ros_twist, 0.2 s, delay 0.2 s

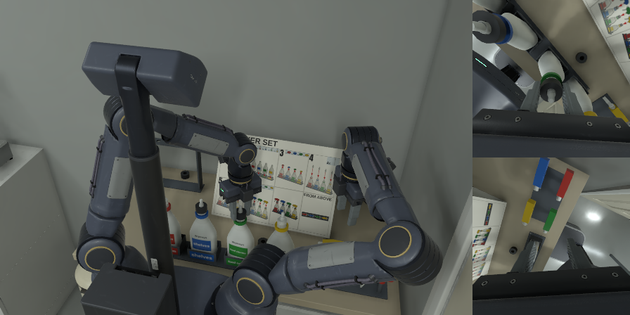R 299 -379 1138, 0 0 -100, -89 -46 0, 52. L 321 -88 1056, 0 1 -100, 68 -74 -1, 35. Base. Camera -577 -304 1891, 80 20 -57, 24 -97 -1

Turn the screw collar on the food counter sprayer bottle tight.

right_twist: {linear: {x: 0.000, y: 0.000, z: 0.000}, angular: {x: 0.00, y: 0.00, z: 0.00}}
right_gripper: {position: 0.052}
left_twist: {linear: {x: 0.002, y: 0.006, z: 0.000}, angular: {x: -0.01, y: 0.03, z: -2.04}}
left_gripper: {position: 0.000}
cmd_vel: {linear: {x: 0.000, y: 0.000}, angular: {z: 0.00}}
